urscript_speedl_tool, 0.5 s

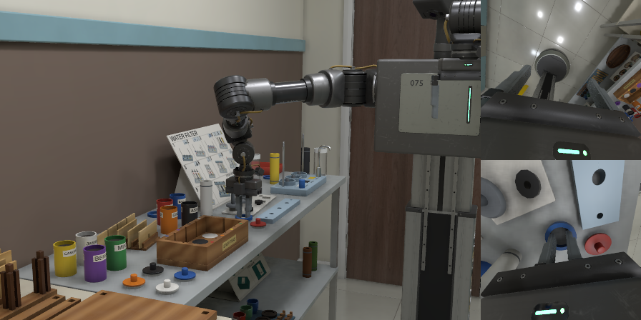R 10 506 1865, 0 100 0, 90 0 -44, 20. L 494 120 1299, 0 100 0, -99 0 16, 110. Base. Camera 528, 0 17 99, 100 0 0

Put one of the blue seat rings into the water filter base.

speedl(in_tool([-0.010, -0.013, -0.183, 0.00, 0.00, 0.00]), a=5) # right
rq_move(201) # right
speedl(in_tool([0.000, 0.000, 0.000, 0.00, 0.00, 0.00]), a=5) # left
rq_move(0) # left
set_base([0.000, 0.000, 0.000])
